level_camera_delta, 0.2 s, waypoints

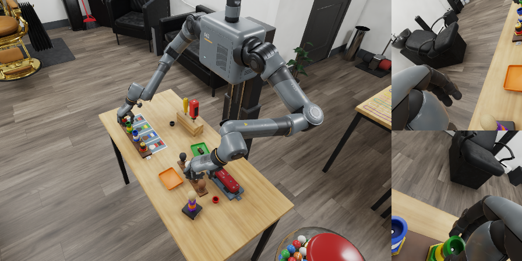R -388 980 1077, 12 99 2, -94 12 -33, 23, tips 16 26 123, 25 66 124, 6 66 124, -14 42 56. L 30 776 559, 0 100 0, 100 0 -9, 58, tips 17 -10 124, 27 -84 125, 6 -85 125, -13 -40 66. Base. Camera 1064, 1 69 72, 100 -1 0

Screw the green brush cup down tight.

R499502501502558500485t508545476i498475490m500476488r500500500 L499500500500500500501t500500500i500500500m500499500r500500499 B500500500
